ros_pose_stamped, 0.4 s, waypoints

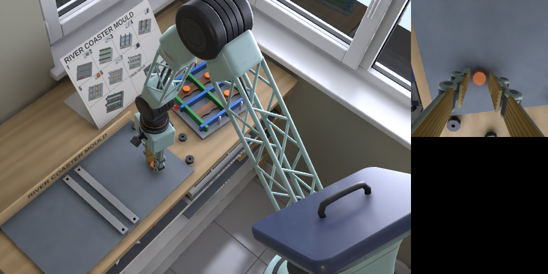R 663 -57 836, 0 0 -100, 96 -27 0, 39. Camera 72 567 2289, 30 -47 -83, -76 -65 9
pose: {position: {x: 0.6630, y: -0.0566, z: 0.8361}, orientation: {x: -0.795, y: -0.606, z: -0.001, w: 0.001}}
gripper: {position: 0.0394}

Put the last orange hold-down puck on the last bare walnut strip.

pose: {position: {x: 0.6629, y: -0.0565, z: 0.8357}, orientation: {x: -0.795, y: -0.606, z: -0.002, w: 0.000}}
gripper: {position: 0.0004}
